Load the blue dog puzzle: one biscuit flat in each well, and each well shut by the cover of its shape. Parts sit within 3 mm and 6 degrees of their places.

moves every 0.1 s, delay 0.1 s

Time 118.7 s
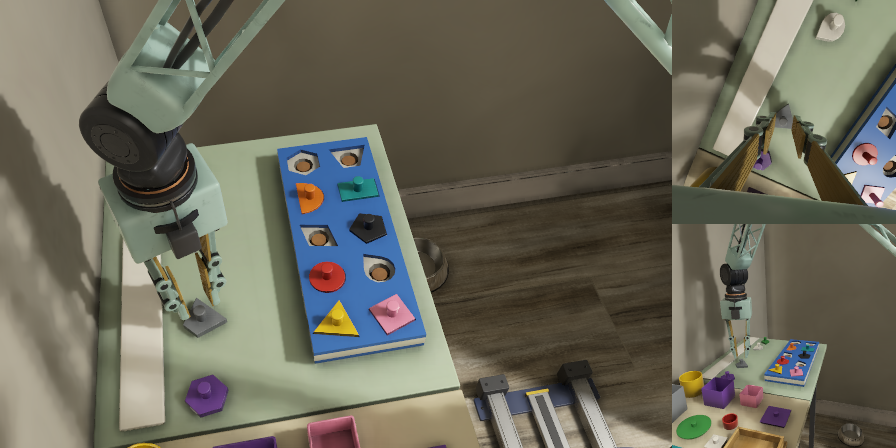C552 R443698374500600500585500553034e519526350

R500514500
R500516500
R500512500
R500506500
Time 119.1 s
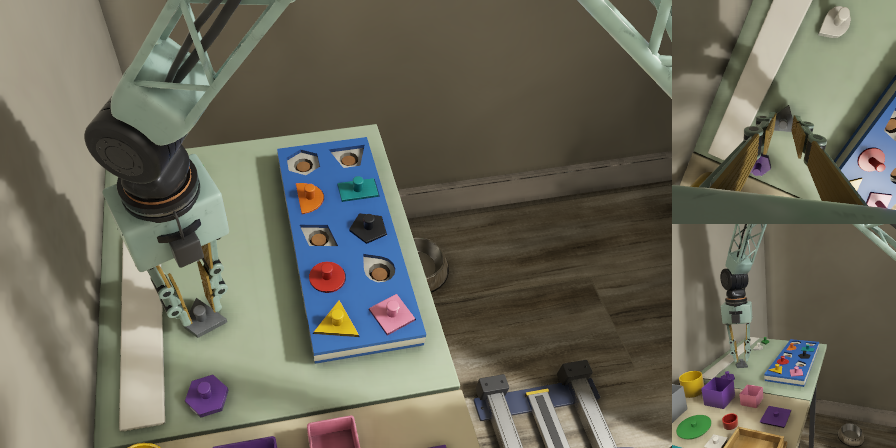C552 R443704374500600500585500552034e516529351

R500503500
hold
hold
hold
hold
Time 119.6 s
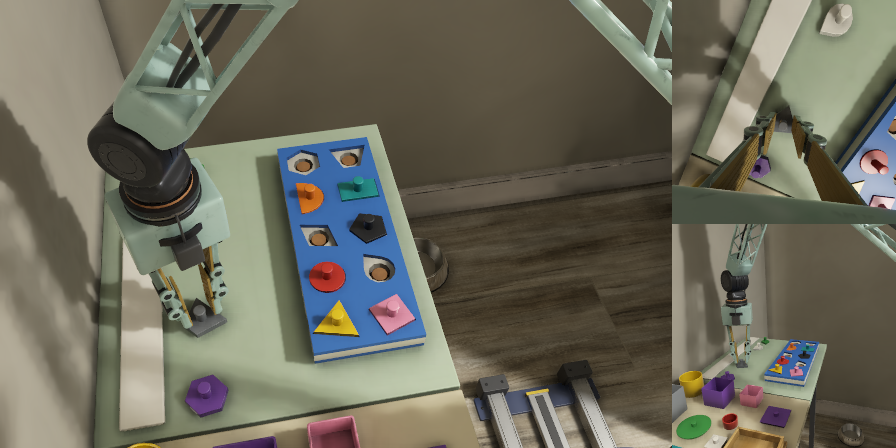C552 R443704374500600500585500552033e516530351

R500501500500500500479
hold
R500500500
hold
hold
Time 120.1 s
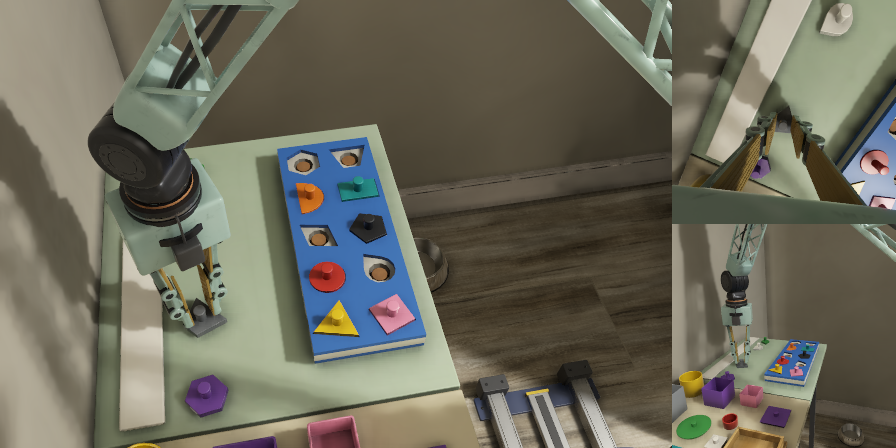C552 R443704374500600500585500552017e516530351

hold
R501497501
R502490503500498500495
R508483511500495500500
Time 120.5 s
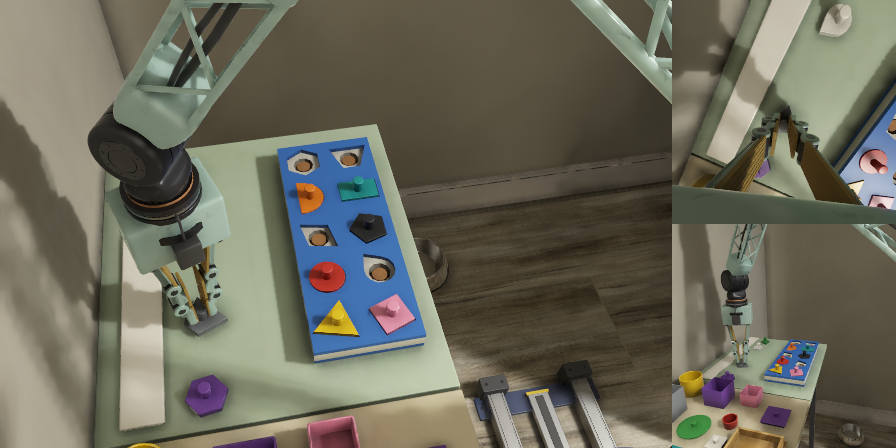C552 R444703374500600500585500553016e517528351

R517480524500492500500
R524480535499490500500
R528482540499488499500
R530485541500488499500
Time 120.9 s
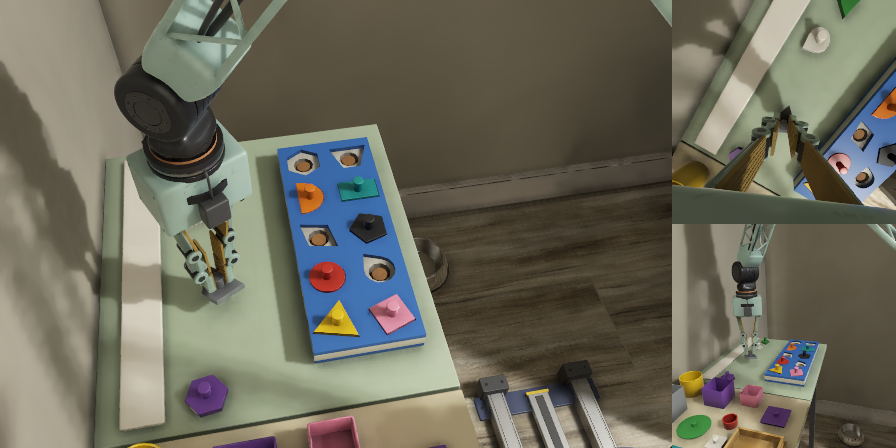C552 R452695387499600499576502565016e526522358

R531487542501488499500
R530488542501488499500
R530489542501487498500
R531491542501487498500
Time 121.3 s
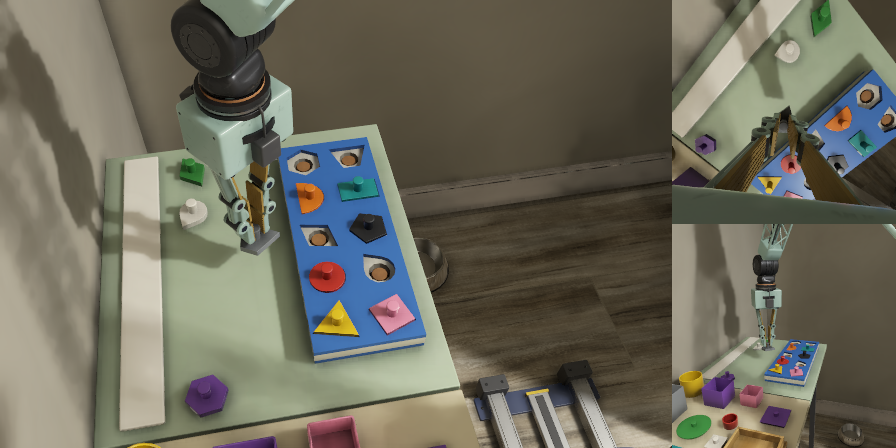C552 R465689405499600499563501578016e535517368

R531492542501488499500
R530494543501488499500
R530494543501488499500
R530496543501488499500
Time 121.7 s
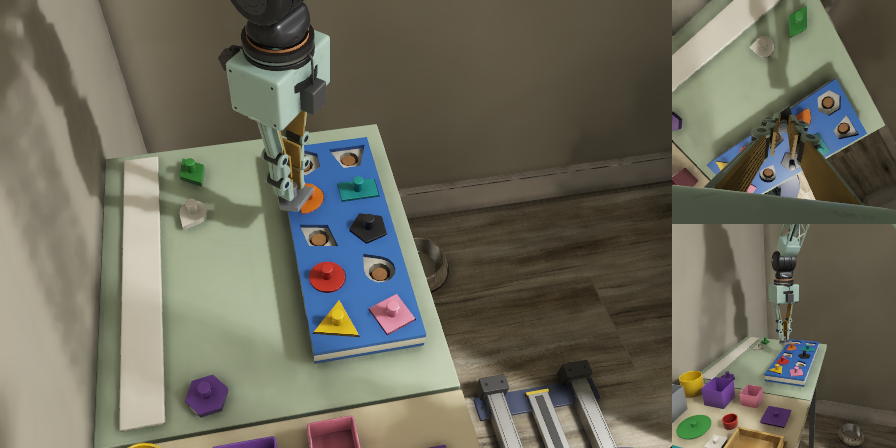C552 R477687423499600499547502588016e544515379

R531498543501488499500
R531501543502488499500
R531505542502488499500
R527510536501489499500
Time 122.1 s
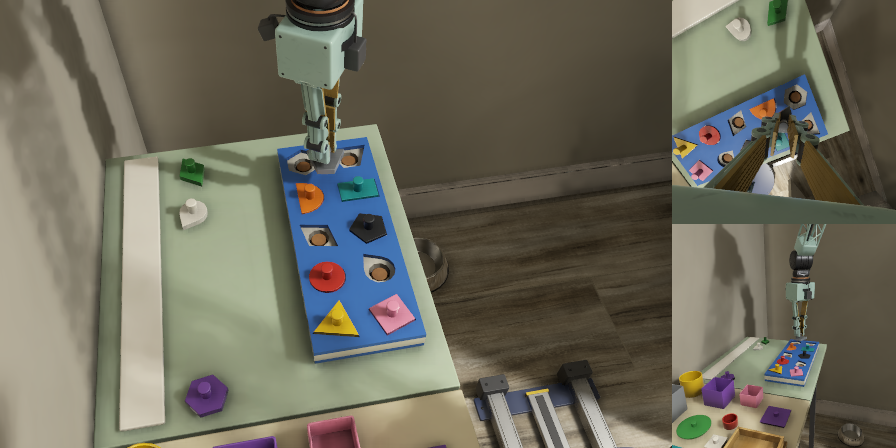C552 R490687441500600499531501595016e551516389

R520517528501491499500
R512519518502493499500
R506516508502496500500
R501509501
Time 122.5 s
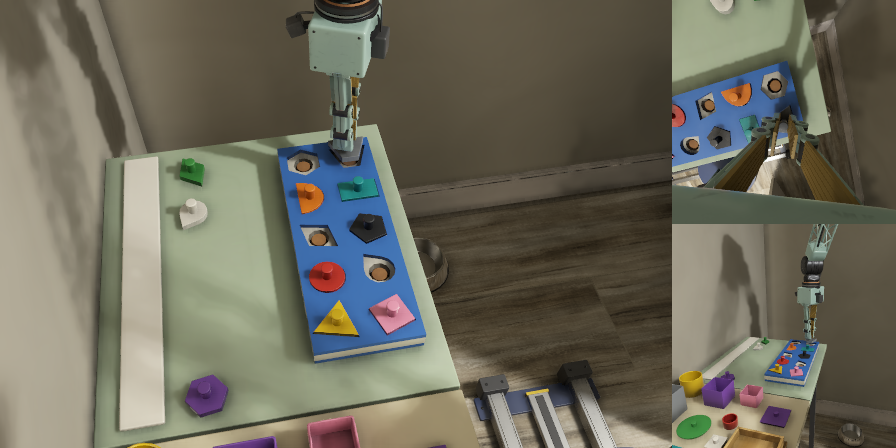C552 R496693450500600499521501598016e552520397

hold
R500501499
hold
hold
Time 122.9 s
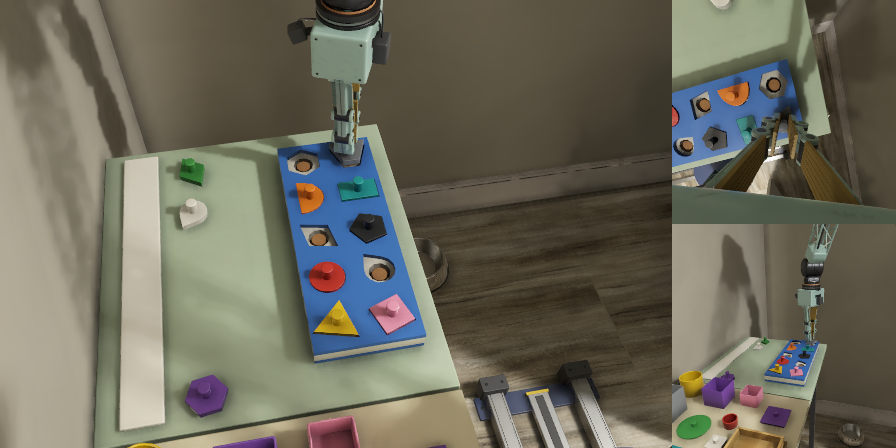C552 R496694450500600500521500598016e552520396

R500503500
R500507500
R500508500
R500506500
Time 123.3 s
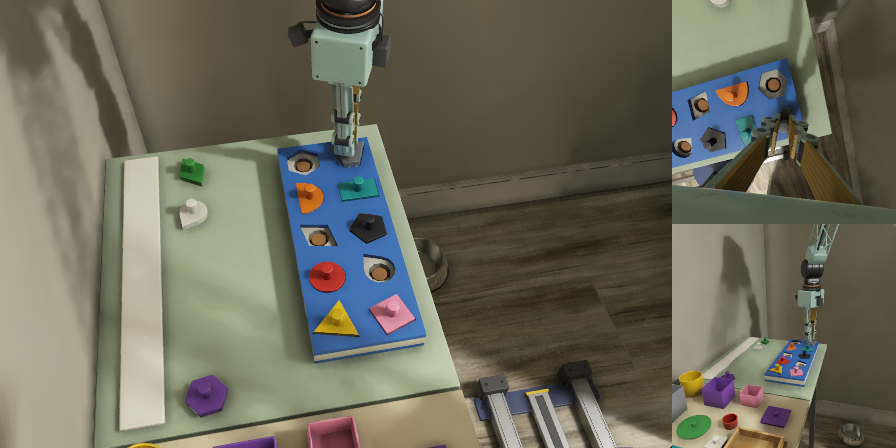C552 R496697450500600500521500598016e551522397

R500503500
R500502500
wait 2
R500501500500500500518
hold
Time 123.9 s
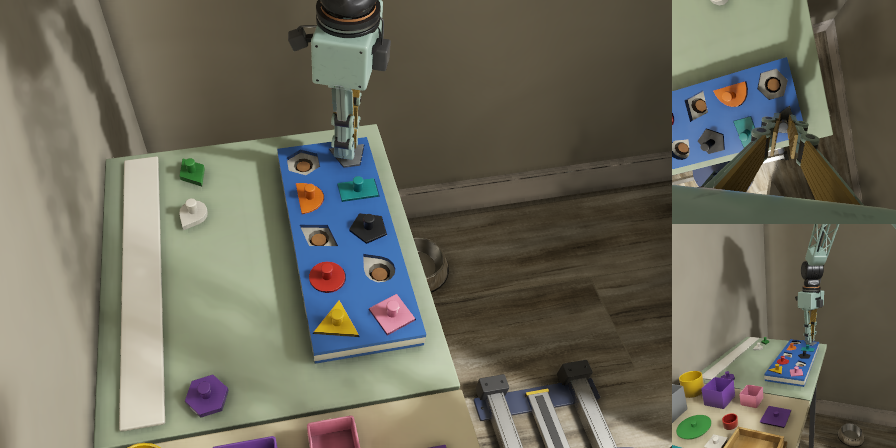C552 R496697450500600500521500598016e551522398

hold
hold
hold
hold
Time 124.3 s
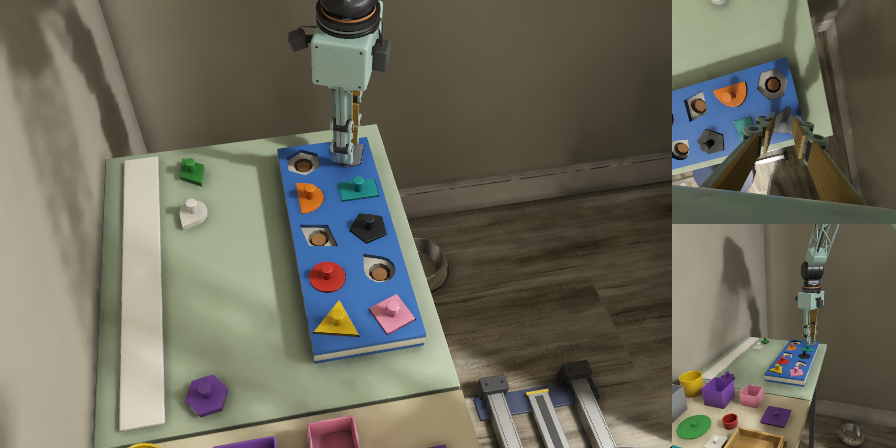C552 R496698450500600500521500598034e551522398

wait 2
R498491500
R494483500
R478477499
R460480498
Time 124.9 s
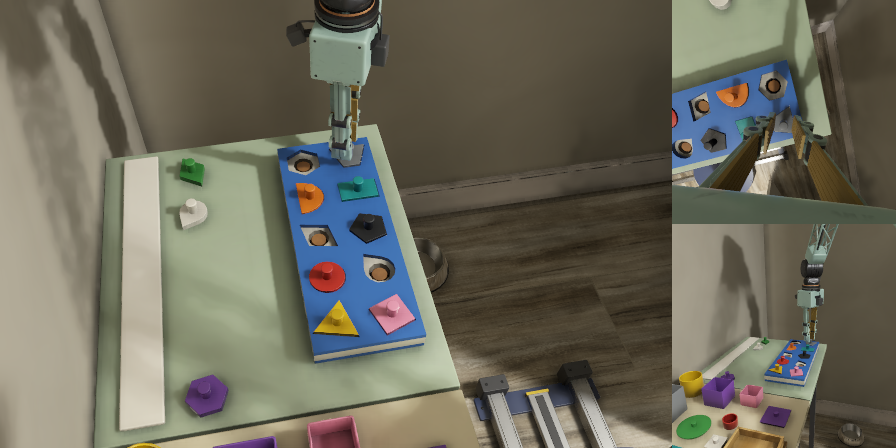C552 R494693450499600500521500598034e551520395

R447487498
R443494498
R442501498
R441503498
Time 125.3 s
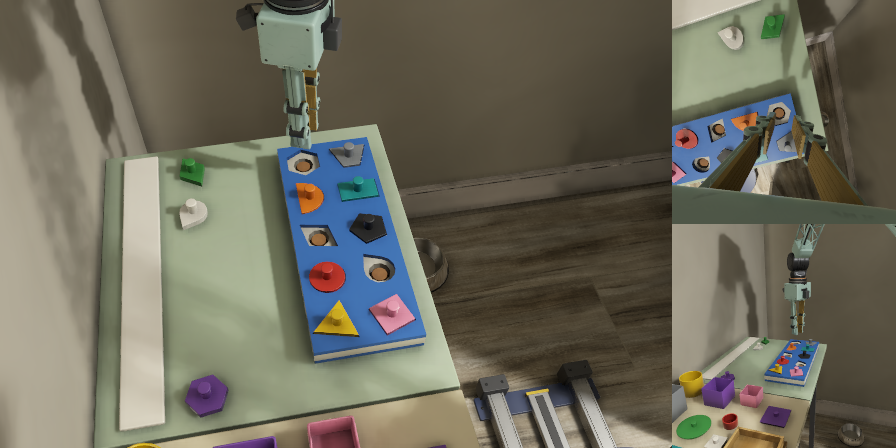C552 R473688449501600500521500598034e540528392

R441506498
R441509498
R442511498
R444513499
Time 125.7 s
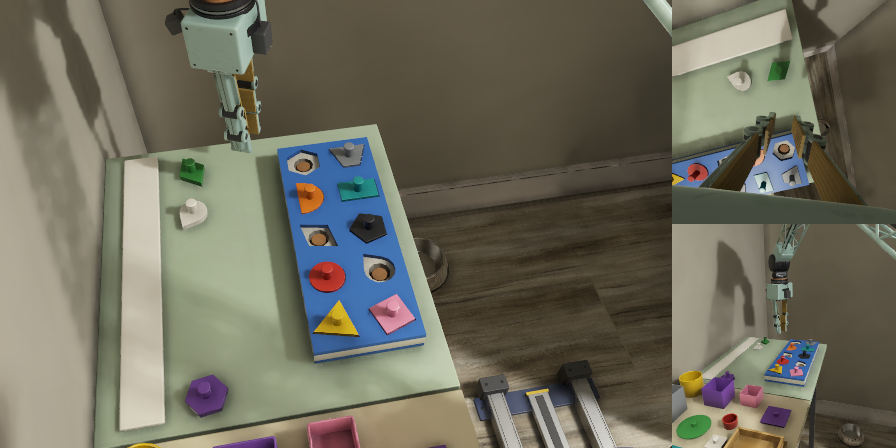C552 R448690447502600499521500598034e526542391

R450514498
R459515499
R474514499
R488513500
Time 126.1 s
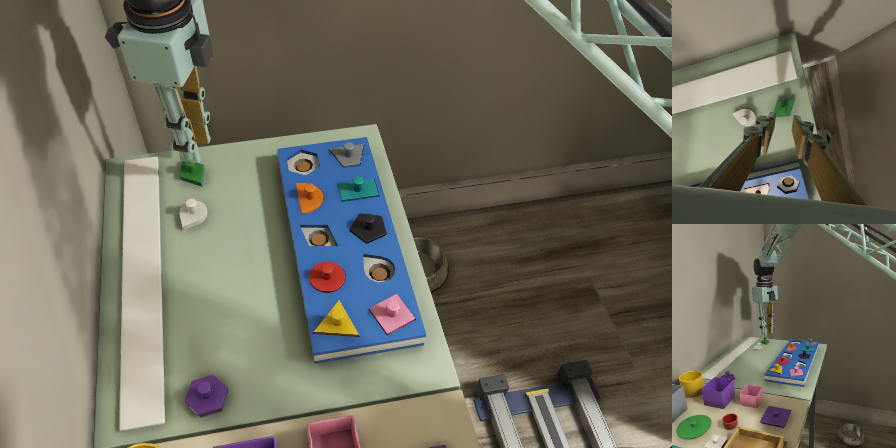C552 R429695446502600499521500598034e516557390

R497507501
hold
R500500500
hold
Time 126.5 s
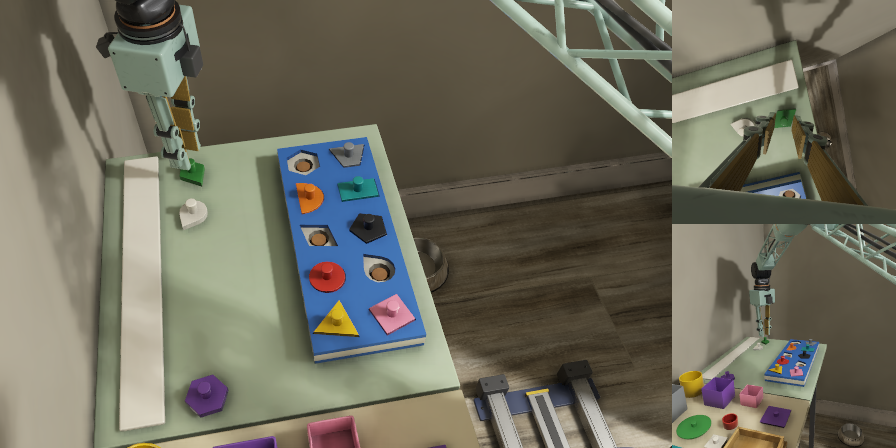C552 R428698446500600500521500598034e515557391

R500502500
R500508501
R500514501
R500516500
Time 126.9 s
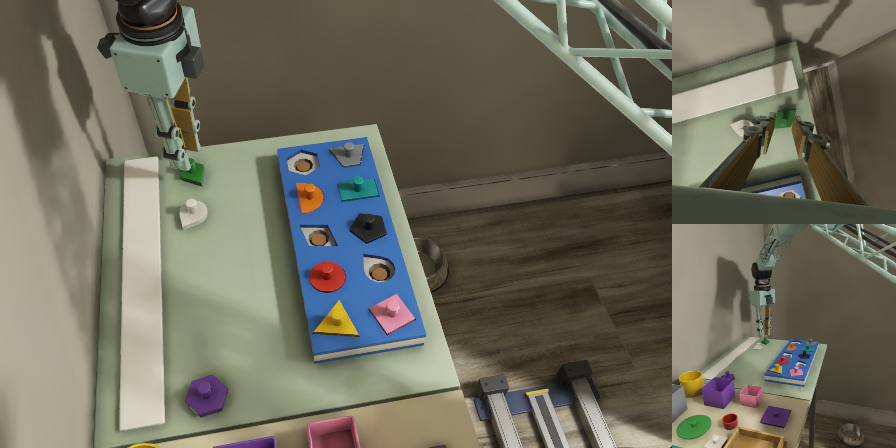C552 R428700446500600500521500598034e515559391

R500512500
R500507500
hold
hold
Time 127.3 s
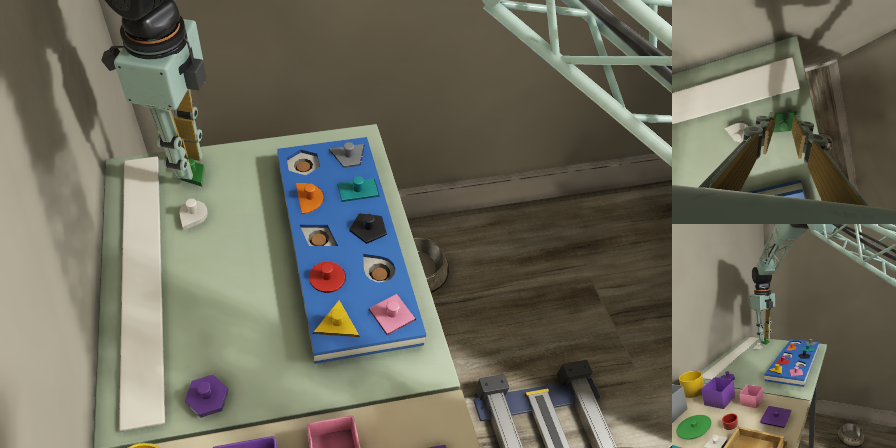C552 R428705446500600500521500598034e514561392

hold
hold
R500500500500500500479
hold
hold
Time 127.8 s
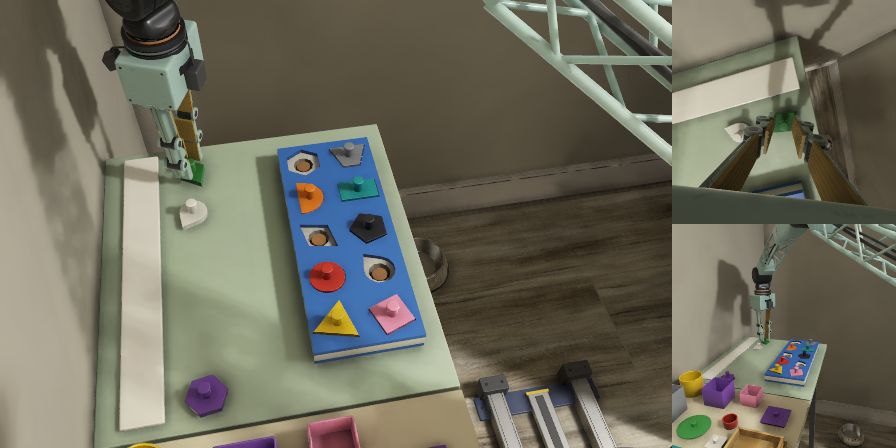C552 R428704446500600500521500598026e514560392

hold
R500500500500500500494
hold
R501499500
R503493498500499500500
